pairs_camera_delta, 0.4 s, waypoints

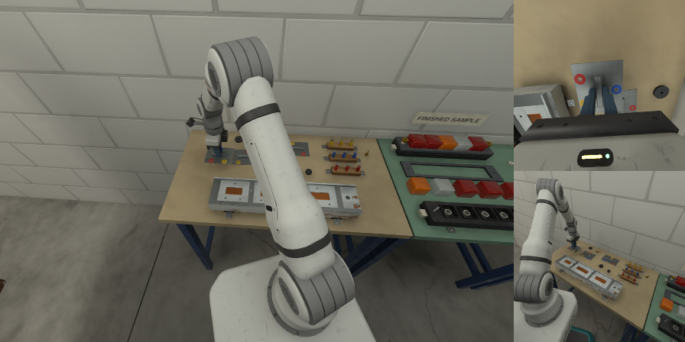R -156 -75 900, 0 62 79, 8 -78 62, 13. Base. Head -15 52. Camera 747, 0 -62 -78

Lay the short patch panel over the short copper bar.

position x=+53 y=+88 z=-101 rotation rx=-0.1 ry=-1.0 rz=-1.8 grip=-13 | base forward=+0 left=+0 turn_left=+0.0 | head pan=+0.1 tilt=+0.0
